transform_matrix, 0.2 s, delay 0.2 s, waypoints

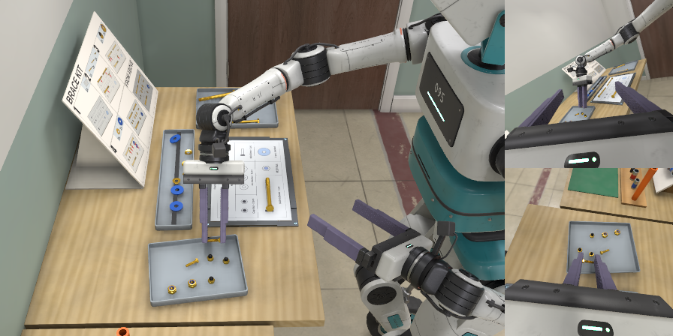R 596 51 48, 5 59 -81, 100 -8 0, 28. L 364 163 214, 60 -80 -7, -77 -55 -33, 128. Camera 619 926 1017, -9 -75 -66, -100 10 2
right matrix: 0.067 0.997 0.049 0.596 0.806 -0.083 0.586 0.051 0.588 0.000 -0.809 0.048; gripper: 0.028
left matrix: -0.221 -0.768 0.601 0.364 -0.250 -0.551 -0.796 0.163 0.943 -0.326 -0.070 0.214; gripper: 0.128

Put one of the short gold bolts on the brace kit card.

right matrix: 0.068 0.996 0.049 0.596 0.815 -0.084 0.573 0.051 0.575 0.001 -0.818 0.063; gripper: 0.000
